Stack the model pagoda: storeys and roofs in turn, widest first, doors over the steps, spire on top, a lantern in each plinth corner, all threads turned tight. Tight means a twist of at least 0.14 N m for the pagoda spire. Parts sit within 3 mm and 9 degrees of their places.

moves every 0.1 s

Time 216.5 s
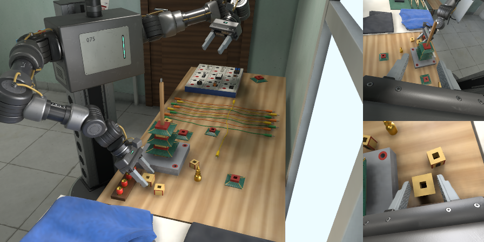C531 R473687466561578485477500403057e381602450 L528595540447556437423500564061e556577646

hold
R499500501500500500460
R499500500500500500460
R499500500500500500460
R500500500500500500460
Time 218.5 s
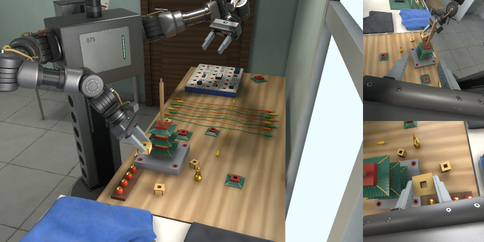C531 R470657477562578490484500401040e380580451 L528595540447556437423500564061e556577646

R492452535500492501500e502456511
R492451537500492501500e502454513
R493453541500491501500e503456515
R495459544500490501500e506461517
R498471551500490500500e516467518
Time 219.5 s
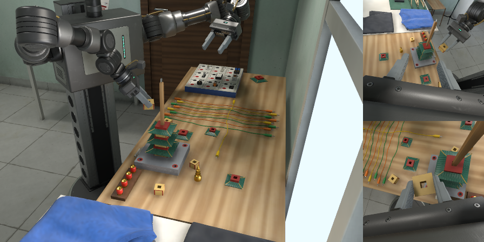C531 R472643523561579509514500401040e403557466 L528595540447556437423500564061e556577646

R514547534501495499500
R513549533500496499500e547547514
R514549532500496499500e542549516
R514549531500496499500e535553515
R513549529500496499500e526555513
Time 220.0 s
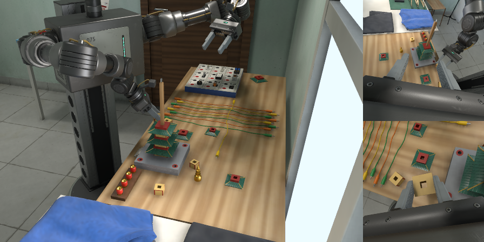C531 R479668539561578514522500402040e425581473 L528595540447556437423500564061e556577646

R510549525500497500500
R506542514500498500500
R502533505
R499524500
R499516499
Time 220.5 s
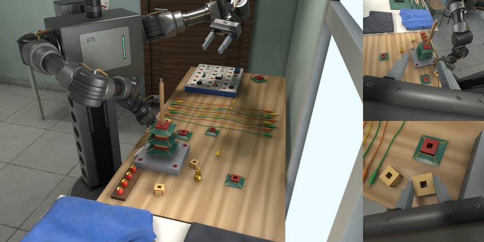C531 R481686544561578515524500403040e429604475 L528595540447556437423500564061e556577646

R499508500
hold
R500500500
hold
hold
R500500500500500500517
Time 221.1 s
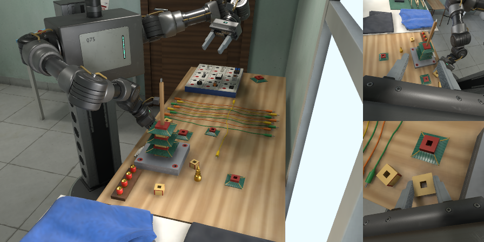C531 R481687544561578515524500403040e429606475 L528595540447556437423500564061e556577646

hold
hold
hold
hold
hold
R495494499 L495506500500502500496
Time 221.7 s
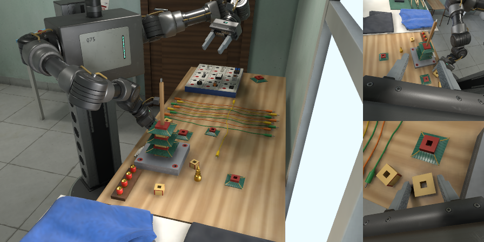C531 R481687544561578515524500403057e429606475 L528595540447556437423500564061e556577646

R486483496 L488518500500504500500
R476473490 L480532501501507499500
R470466482500499500500 L473543502502509498500e503509496
R470469471500497500500 L470547502502510498500e503509492
R474475459500496500500 L468549501502511498500e505511488
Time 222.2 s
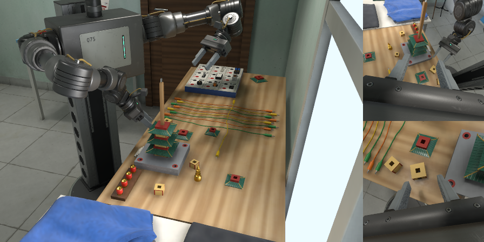C531 R469673536561578517527500404057e421593467 L516614541440559446433500574057e557581644

R478482450500495500500 L469549501502511498500e505512484
R481484447500494500500 L469549501501511498500e504512481
R482485447500494500500 L469550502501511498500
R482484449500494500500e425492479 L470549503501511498500
R482485448500494500500e431489487 L470550503502511498500
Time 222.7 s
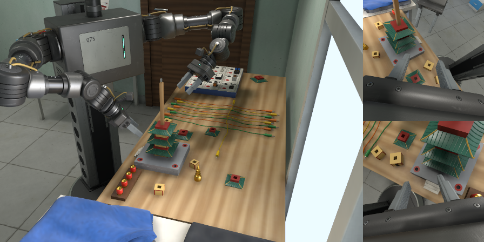C531 R459665509559578523536500407057e382590450 L500639542433562460449500586057e560588634

R482485448501494500500e436488493 L470549502501511498500
R482486447500494500500 L470549502501511498500
R482485447500494500500 L470549503501511498500
R482485449500494500500 L471548503501511498500
R483486450500495500500 L473546502501510498500e498521464
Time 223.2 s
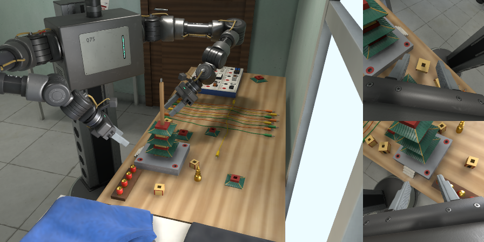C531 R450658485556577528545500411057e354585449 L487661543429565474465500594057e561598618

R485488456500495500500 L476541502501509498500e496518467
R488491467 L481531501500507498500
R492494480500498501500 L488519501500504499500
R497497492 L495509501
hold
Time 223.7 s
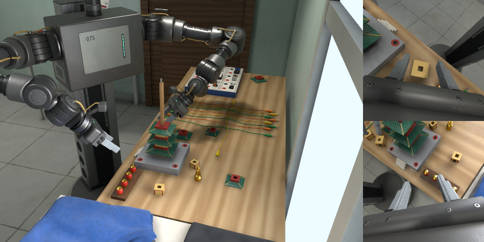C531 R445654471554578532550501413057e346583450 L478675544428567482475500597057e559605607

hold
hold
hold
hold
R500500500 L501512501
L501524501500501499500
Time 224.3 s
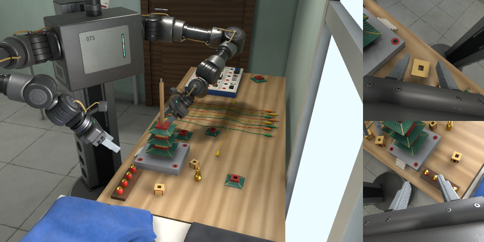C531 R445654471554578532550500413057e346583450 L478678544428567482475500597057e559606607

L500529501
L500525500
L500516500
hold
hold
L500499500500500500460
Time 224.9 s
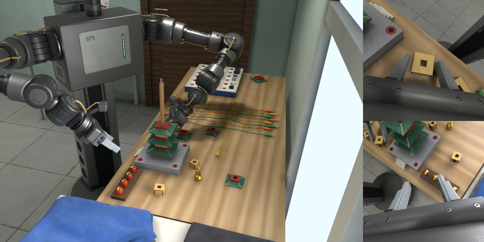C531 R445654471554578532550500413057e346583450 L478687544428567482476500597057e558612605

L500499500500500500460
L500500500500500500460
L500500500500500500460
L500500500500500500460
hold
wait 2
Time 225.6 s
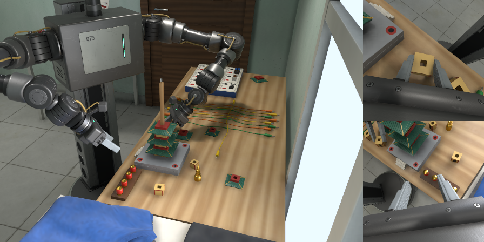C531 R445654471554578532550500413057e346583450 L478687544428567482476500597040e558612605

L500487500
L500473500
L500464499
L500460498500501500500e503475501
L500458494500503500500e502471495
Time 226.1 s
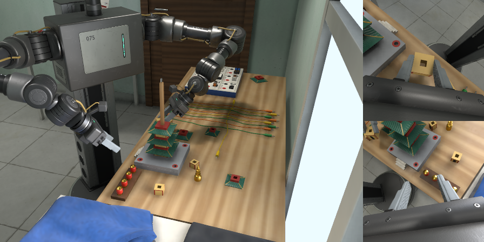C531 R445654471554578532550500413057e346583450 L479672543428567483477500597040e559604607

L500454489500505500500
L500451486500507500500
L501447485500508500500
L501446484500508500500
L501447484500508500500
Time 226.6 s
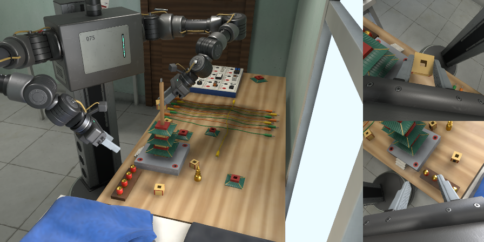C531 R445654471554578532550500413057e346583450 L479646536427568491489500599040e558588600

L501448483500508500500e491463483
L501447483500508499500
L501448483500508499500
L500448482500508500500
L501448480500508500500
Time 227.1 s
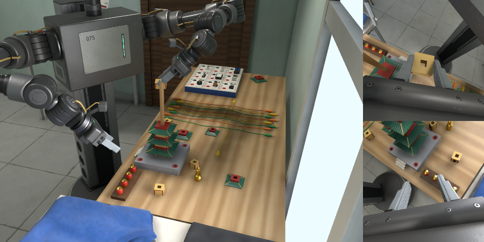C531 R445654471554578532550500413057e346583450 L480619527427568502503500600040e552570592

L502449477500509500500
L502453473500510500500
L502458468500510500500
L503468461500510501500
L504480458500510501500
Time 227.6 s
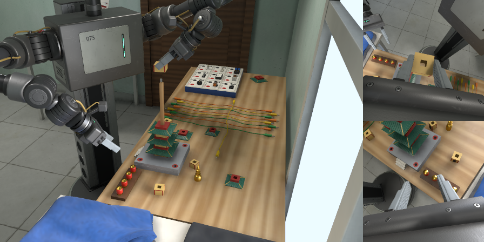C531 R445654471554578531550500413057e346583450 L481599511428567515520500598040e535551575

L504493464500509501500
L503502474500506500500
L503505487
hold
hold
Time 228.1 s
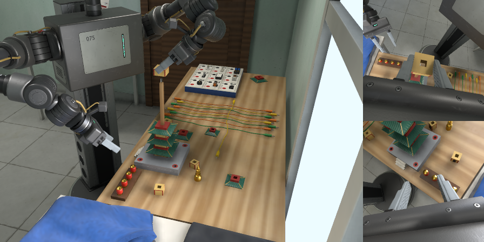C531 R445654471554578532550500413057e346583450 L482598502429567520527500596040e520546562

L500500500500500500500
hold
hold
L500507501
L500513501
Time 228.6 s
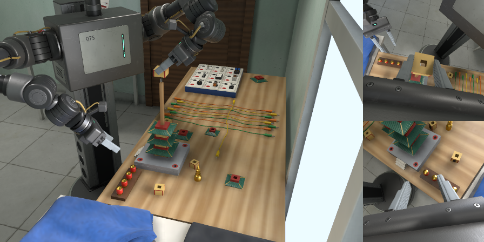C531 R445654471554578532550500413057e346583450 L482600502429567520527500596040e520547562

L500517501
L500518500
L500520500
L500522500500501500500
L501531501
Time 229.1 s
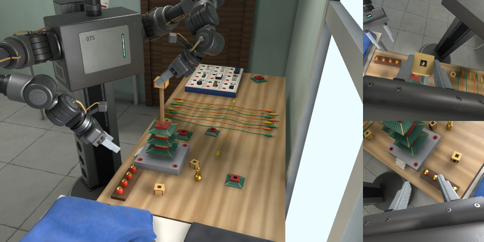C531 R445654471554578532550500413057e346583450 L482610502429567521528500596040e523552561

L501540500500500500500
L500548500
L500551500
L500551500
L500549501
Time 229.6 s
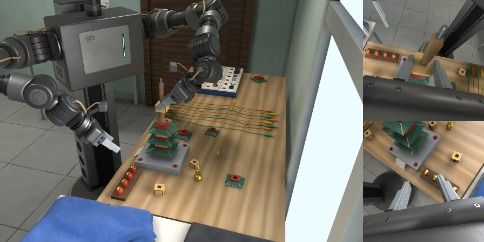C531 R445654471554578532550500413057e346583450 L482635502428567521528500596040e528565557

L500540501
L500531501
L500521500
L500515500
L500507500
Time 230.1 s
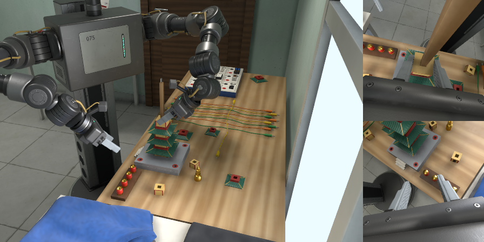C531 R445654471554578532550500413057e346583450 L482648502429567521528500596040e529574555

hold
hold
L500501500500500500517
hold
hold
hold
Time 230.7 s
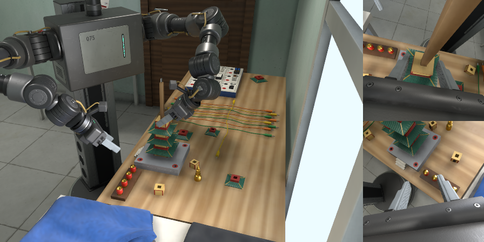C531 R445654471554578532550501413057e346583450 L482648502429567521528500596057e529575555

L505493499
L514484497
L523478496500499500500
L528476499500496500500
L528482507500491499500
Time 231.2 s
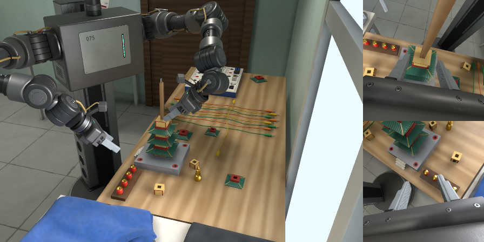C531 R445654471554578532550500413057e346583450 L490640501428567519525500597057e529570556

L525492518500486499500e535501538
L521500526500482499500
L521503529500480498500
L520504529500480498500
L519505528500480498500
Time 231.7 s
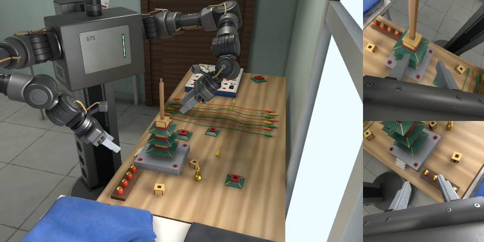C531 R445654471554578532550500413057e346583450 L501640512428569497495500600057e548573581

L519505528500480498500
L520505528500480499500
L521504528500481499500
L521504529501481499500
L520505529501480498500
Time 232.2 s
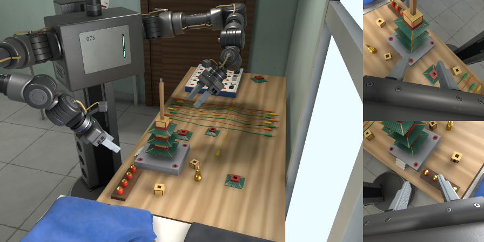C531 R445654471554578532550500413057e346583450 L512642526435571473461500592057e559580610

L520505529501480498500
L521505529501480499500
L521505529501481499500
L521505529501480499500
L521504529502480499500
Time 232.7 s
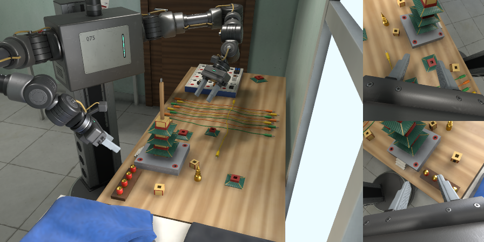C531 R445654471554578532550501413057e346583450 L522645541450573453431500573057e559585637

L522504530502480499500
L522505530502481499500
L522505531501481499500
L522505531502480499500
L523505532502480499500
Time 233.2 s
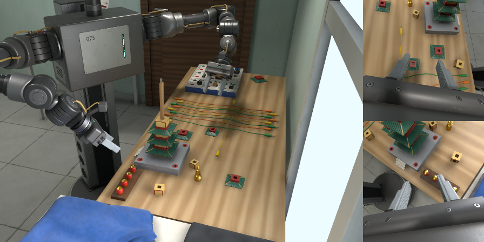C531 R445654471554578532550501413057e346583450 L534647556470575441411500545057e553590660

L523505532502480499500
L523506532502480499500
L523506533502480499500
L523506534502480500500
L523506536502480500500
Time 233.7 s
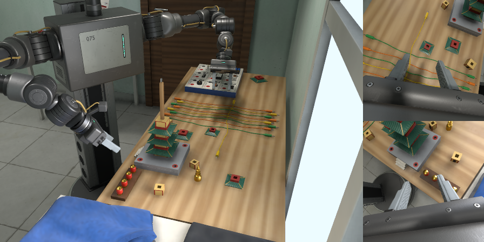C531 R445654471554578532550501413057e346583450 L546650573493577437401500511057e543596678

L524506536502480500500e476514528
L524507537502480500500e476517526
L524507536502480500500
L525507537502480500500
L525508539502480500500
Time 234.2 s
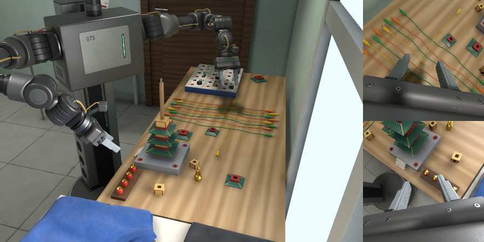C531 R445654471554578532550500413057e346583450 L558653591515579440403500476057e531603691

L524508540502480500500
L525508541502480500500
L526508542502480501500e481509513
L526508543501480501500
L526509543501480501500
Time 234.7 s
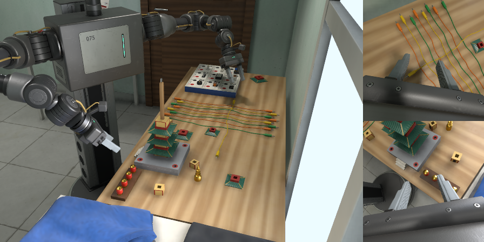C531 R445654471554578532550500413057e346583450 L571657612533581451417499444057e520607700

L526509544502480501500
L526509544502480501500e487505508
L526509545502480501500e488506507
L525510545501480501500e490505505
L525509545501480501500e492501504
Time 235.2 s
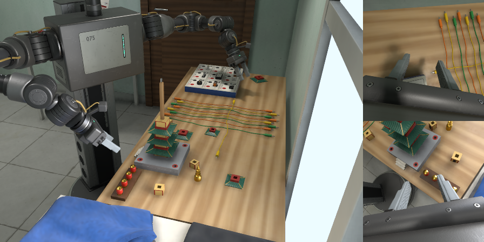C531 R445654471554578532550500413057e346583450 L584662635545583466441499419057e513609704

L525509545501480501500e495500503
L525509545501480501500e498500501
L525509545501480501500
L525509546501479501500
L524509545501480501500e505500497
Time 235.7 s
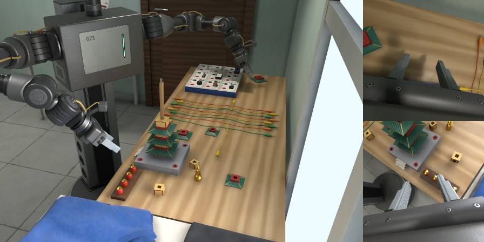C531 R445654471554578532550500413057e346583450 L596666655552584483469499405057e512608704

L524509545501480501500e507500496
L524509545501480501500e509499495
L524510546501479502500e513496493
L524509544500480501500e515497491
L523509545500480501500e516496490
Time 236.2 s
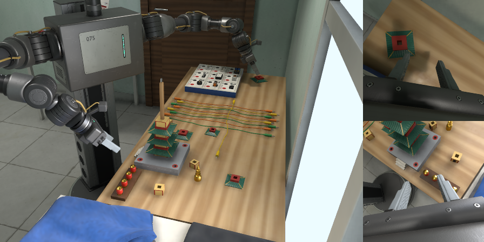C531 R445654471554578532550500413057e346583450 L610672681551586504508499400057e518608701

L522508543501481501500e520495487
L519507537501483501500
L516505528500487501500
L510503517500492500500
L505500507
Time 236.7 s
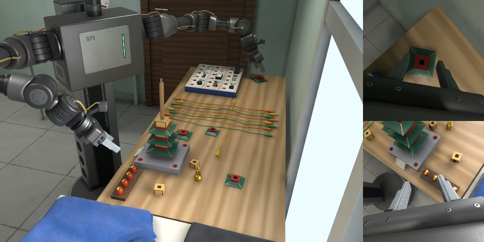C531 R445654471554578532550500413057e346583450 L618675697547587516532500405057e526605696

hold
hold
hold
hold
hold
L500513498500499500500
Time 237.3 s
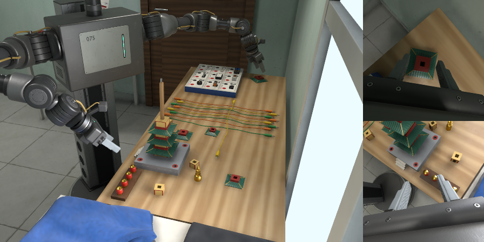C531 R445654471554578532550500413057e346583450 L619675698547586517534500406057e526605695

L500525497
L501529497
L500524499e504507496
L500514499
L499505500500500500500
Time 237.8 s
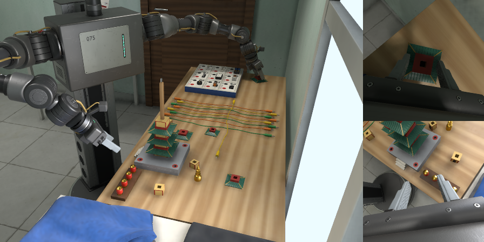C531 R445654471554578532550500413057e346583450 L619687697547586517535500406057e528607693

hold
L500499500500500500460
L500499500500500500460
L500500500500500500460
L500500500500500500460
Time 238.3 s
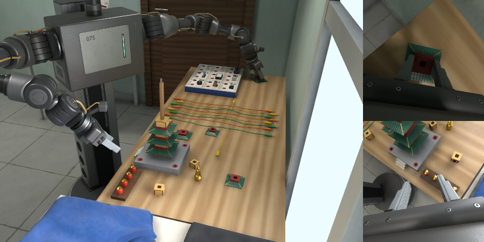C531 R445654471554578532550500413057e346583450 L619687697547586517535500406039e528607693

L500500500500500500490
L500500500500500500490
L500500500500500500490
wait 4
L500486500
L499472499
L497464493500502500500
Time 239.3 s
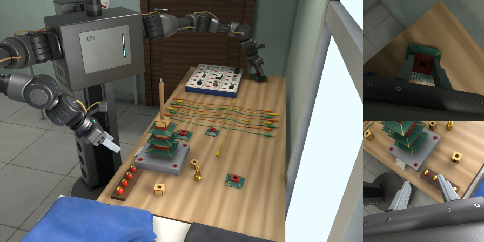C531 R445654471554578532550500413057e346583450 L619680697547586517534500406039e527606694

L494466484500506500500
L490479468500512500500e491502507
L487492455500516500500e490506507
L484500447500519500500e491506506
L482502444500521500500e494503504
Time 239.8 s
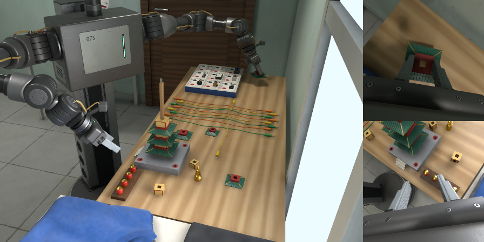C531 R445654471554578532550500413057e346583450 L613672677550586506511501401039e523606698

L481502443499521500500e495504503
L481502443499521500500e499504500
L481501442499521500500
L481502442499521500500
L480502442499521500500
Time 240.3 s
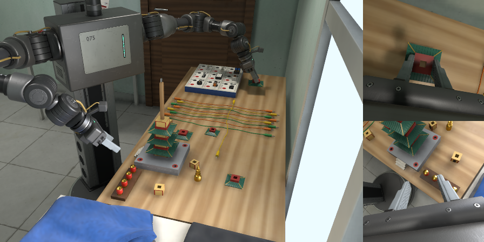C531 R445654471554578532550500413057e346583450 L603673649550586487475500403039e522607698

L480502443500521500500e510498493
L481501444500521500500e513499490
L481501444499521500500e515496488
L481501444499521500500e517494486
L482501445500521500500e520493483
